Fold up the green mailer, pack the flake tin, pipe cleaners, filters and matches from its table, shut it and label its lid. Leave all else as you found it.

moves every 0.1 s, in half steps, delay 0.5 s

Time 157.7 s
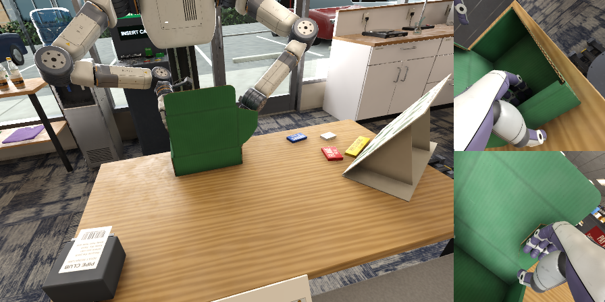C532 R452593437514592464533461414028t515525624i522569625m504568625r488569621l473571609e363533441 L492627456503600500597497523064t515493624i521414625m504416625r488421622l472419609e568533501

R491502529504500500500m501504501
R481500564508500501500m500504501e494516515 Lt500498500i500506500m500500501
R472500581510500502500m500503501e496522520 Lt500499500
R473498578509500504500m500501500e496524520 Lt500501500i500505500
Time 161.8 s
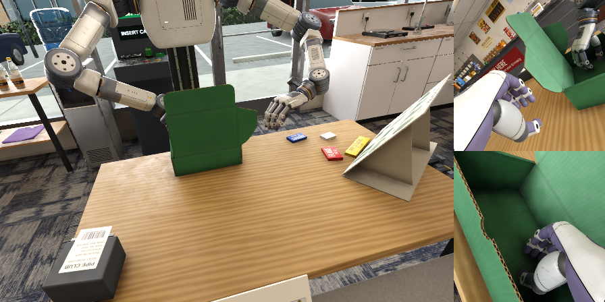C532 R454627449502600499574498433028t512526623i521568625m504569625r488569621l473571609e369535439 L531594438457586474574550544029t515475624i521431625m504431625r488430622l472429609e579530530

L499502497
Rt503510499i500498500
Rt503507500i500501501
Rt503506500i500502501m500501500
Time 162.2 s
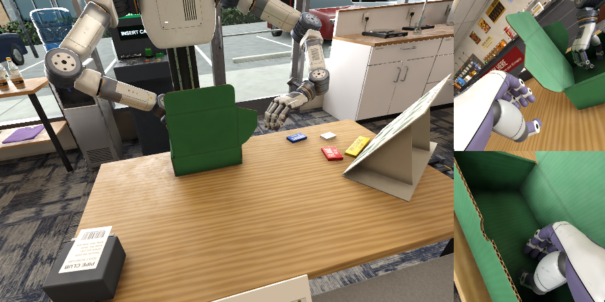C532 R454627449501600499574498433028t512525623i521567625m504568625r488569621l473571609e370535439 L531594437457586474574550544029t515475624i521431625m504431625r488430622l472429609e579530530

Rt503504501i500503501
Rt503501501i501504501m500502501 L493502491500498500500
Rt503500501 L480502481500494500500
Rt503500501i500503501m500502501 L464504477502494501500
Rt503500501i500503500 L454502481502496501500
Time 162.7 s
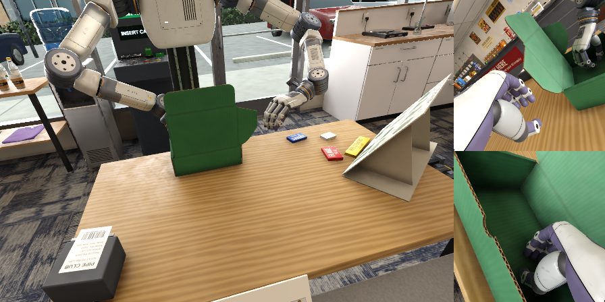C532 R454628449501600499574499433020t512528622i520562624m504565624r488569621l473571609e369535439 L531594438457586474574550544029t515475624i521431625m504431625r488430622l472429609e579530530

Rt503500501 L457502496501496498500
Rt503500501 L467504513502498494500
Rt503502501m500501500 L480504529506494491500
Rt503506500i500498500m500499500 L487500538509482488500
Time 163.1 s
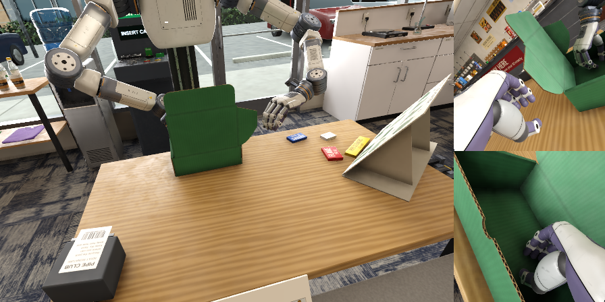C532 R454627449501600499574499433024t512527623i521564625m504567625r488569621l473571609e370535439 L529594436458586473574550545029t515475624i521431625m504431625r488430622l472429609e579531529

Rt503508500i500497500 L489500539512476487500
Rt503509499i500496500 L486498531511476489500e525446508
L484500524508478490500
Rt503504500i500501500 L484500517507482492500
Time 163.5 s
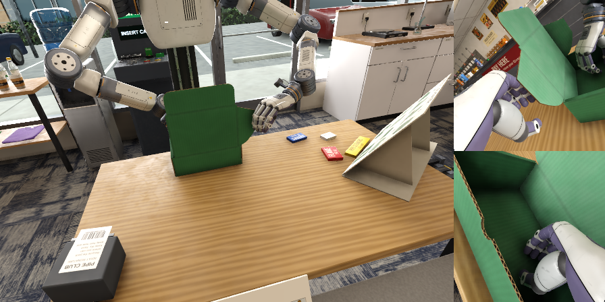C532 R454627449501600499574498433026t512526623i521567625m504567625r488569621l473571609e370535439 L520594436460587473573548548029t515475624i521431625m504431625r488430622l472429609e578531529

Rt503502500i500502500m500501500 L480500512506488496500
Rt503501501 L489500506505492498500
Rt503501501i500503500 L491500505505494498500i501499500
Rt503502501i500502500 L491500505505494498500
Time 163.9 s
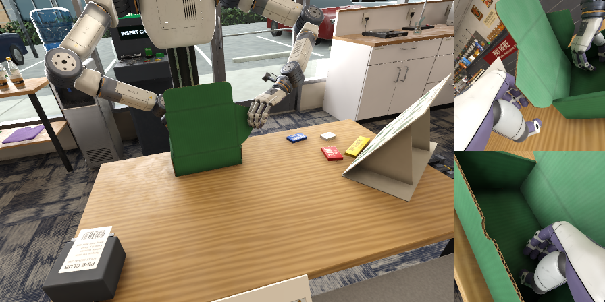C532 R454627449501600499574499433023t512527623i521564625m504566625r488569621l473571609e370535439 L517594444471592474569539562029t515475624i521432625m504431625r488430622l472429609e583522533

Rt503504500i500500501 L493500506504492495500
Rt503507500i500498500m500499500 L487502510507488494500i501499500
Rt504509499i500496500 L480500512509482493500e485462440
Ri500497499 L466500515509474495500e485480447
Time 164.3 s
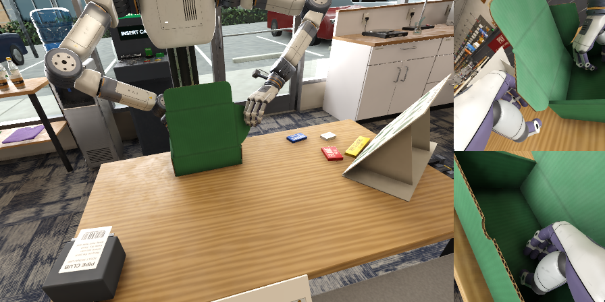C532 R454627449501600499574499433024t512526623i521565625m504566625r488569621l473571609e370535439 L515594448477594475563534570029t515475624i520432625m504431625r488430622l472429609e586510525

Rt503507500i500499500 L457500515507468494500i501499500e483510457
Rt503505500m500501500 L451502510506464496500e480540464
Rt503503500i500502500 L447502505503462499500e478554463
Rt503501501i500503500 L443502497498462499500e469574464
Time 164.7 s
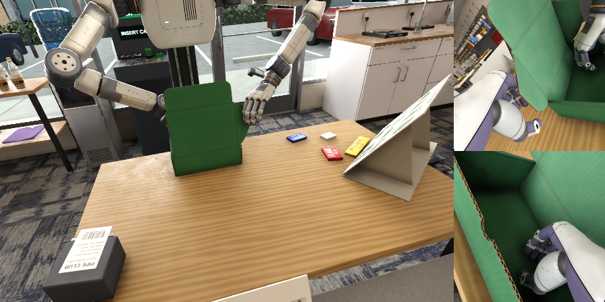C532 R454627449501600499574498433026t512525623i521566625m504567625r488569621l473571609e370535439 L513593450481595476558530576029t515475624i521431625m504431625r488430622l472429609e586499514

Rm500501500 L441502492496464500500e462580461
Rt503502501 L451502489495472502500e459570467
Rt503506500i500498500m499500500 L461502484493478501500e466562478
Rt503508500i500497500m500499500 L469504481491480501500e468564489
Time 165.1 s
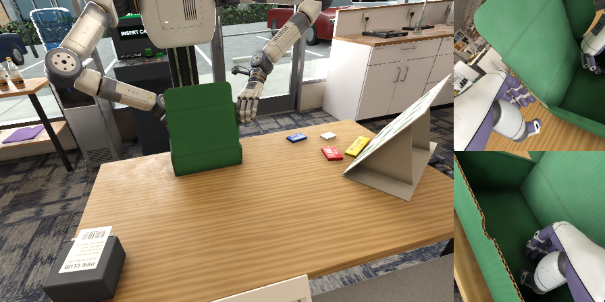C532 R454627449501600499574499433023t512527623i521564625m504566625r488569621l473571609e370535439 L506593453490597477539525588029t515475624i521432625m504431625r488430622l472429609e582500505

Rt503508499 L470506479489480500500e463562485
L467506470487476499500
Rt503505500 L464506462487472499500
Rt503503500i500501500 L475506471i500498501
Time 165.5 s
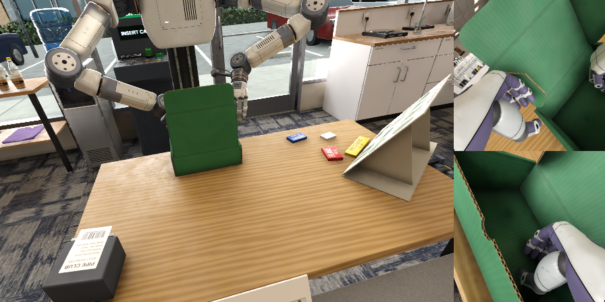C532 R454627449501600499574499433026t512526623i521567625m504568625r488569621l473571609e370535439 L496592453495596473515528595029t515475624i521432625m504431625r488430622l472429609e576514499

Rt503502501i500502500m500501500 L491504486498494499500
Rt503501501
Rt503500501i500503500
Rt503502500i500501500
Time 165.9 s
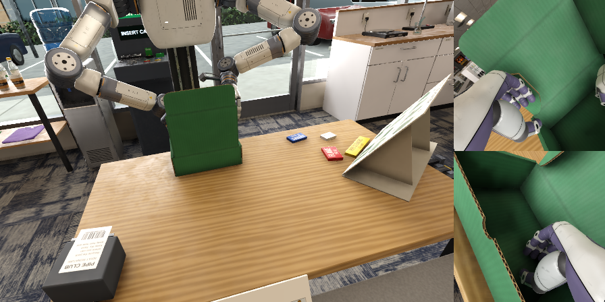C532 R454627449501600499574499433023t512527623i521564625m504567625r488569621l473571609e369535439 L490593449500594465500535594029t515475624i521432625m504431625r488430622l472429609e568527495

Rt503498502i500502501m500501501
Rt504498502 L501504492i500500499
Ri500502501
Rt505498502
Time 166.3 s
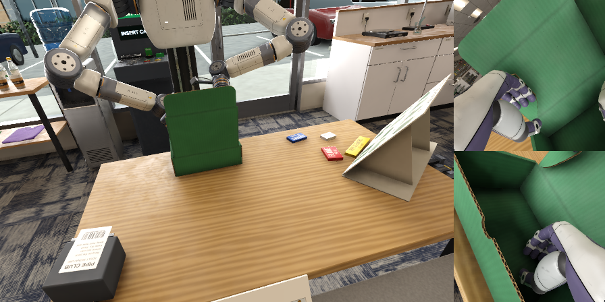C532 R454627449501600499574498433025t512527623i521566625m504567625r488569621l473571609e369535439 L487593446503592461492539592029t515475624i521431626m504432625r488430622l472429609e563532492

R501502496500500500500i500502500m499501500
Rt506499502 Li500500501m500499501
hold
Rt501500500i500499500
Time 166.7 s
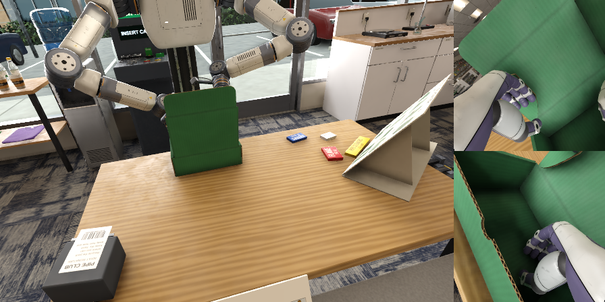C532 R454627449502600499574498433027t512526623i521567625m504568625r488569621l473571609e370535439 L487593445503592461493539592029t515475624i521431626m504432625r488430622l472429609e563532492

Ri500499500m501500500 L499500502
Rt500501499
hold
R497508501 L497502492498496499500
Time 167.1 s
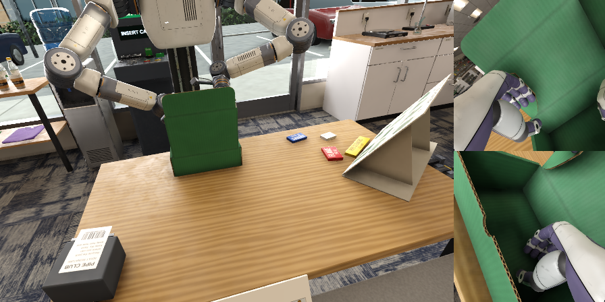C532 R455627448501600500575499433030t516524625i521569626m504569626r488569621l473571609e370535439 L487593445503592462493539592029t515475624i521431625m504431625r488430622l472429609e563532492

R494518504497502497500 L491502479494486500500m500501499e477534504
R494520504 L491504479494486500500i499498499e477536508
R499500497502500501500 L502500505502504501500e508488497
Rt502497501 L506500511504510500500
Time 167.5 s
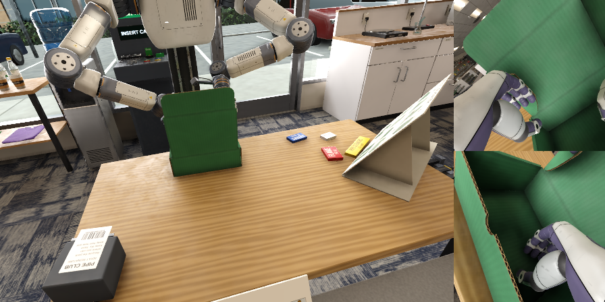C532 R455627448501600499575499433029t516525625i521569625m504569626r488569621l473571609e370535439 L487593445503592462493539592029t515475624i521432626m504431626r488430622l472429609e563532492

L507500503
Rt499499500
R497500501498500499500 Li501501501
Lm500499501
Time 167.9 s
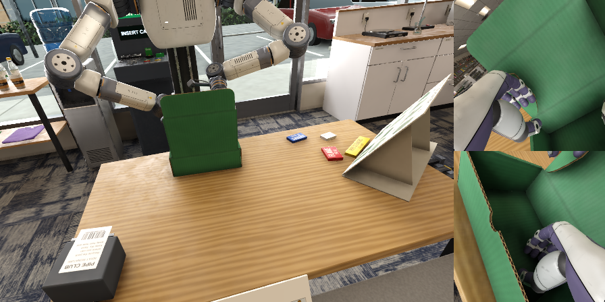C532 R454627449503600498574497433026t515527623i521569625m504569626r488569621l473571609e369536440 L486593442506591459487541590029t515475624i521432626m504432625r488430622l472429609e559536492

R500502500 L498502495
R499510502498500499500 L494504478496488500500e478526500
R495520507494502498500t500499501 L488506461492476499500e457550500
R491522505 L489506468492480499500e464546505
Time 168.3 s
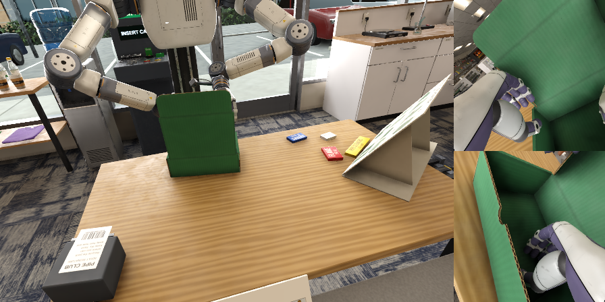C532 R455627448502600500575499433029t516525624i521569625m504569626r488569621l473571609e369535439 L487593444504592461490540591030t515475624i520430625m504432625r488430622l472429609e562533491

R492524503 L494504487e484528513
Rt503496502 L496504522504498501500e499530534
Rt503494502 L494500558508500501500e503544557
L490498584510500502500m500500499e503554579
